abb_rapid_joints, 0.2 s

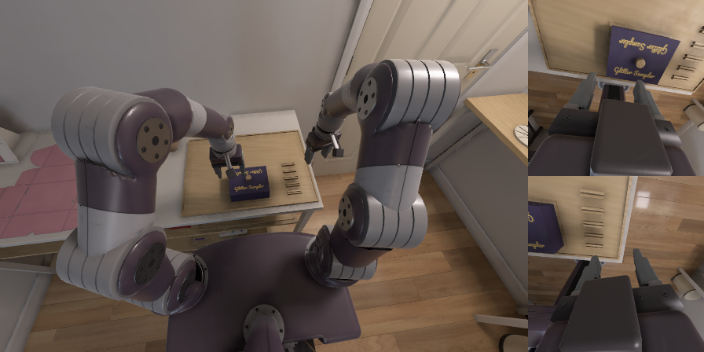R joints 11 9 23 105 0 42 -27, 403 -254 180, 0 0 -100, 28 -96 0, 60. L joints -23 8 26 105 -1 40 22, 381 55 173, 2 0 -100, -2 -100 0, 70. Torso joints 705. Base. Camera 9 -10 746, 51 -7 -86, -13 -99 0
T_ROB_R: MoveAbsJ [10.9,9.0,23.4,105.3,0.2,42.2,-27.0], vmax, fine, tool0;
T_ROB_R: g_MoveTo 60.2;
T_ROB_L: MoveAbsJ [-22.8,7.8,26.1,105.2,-0.7,39.8,22.1], vmax, fine, tool0;
T_ROB_L: g_MoveTo 69.7;
Set_torso [705.3];
Set_base [0.0,0.0,0.0];

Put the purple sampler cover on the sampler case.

Stop;
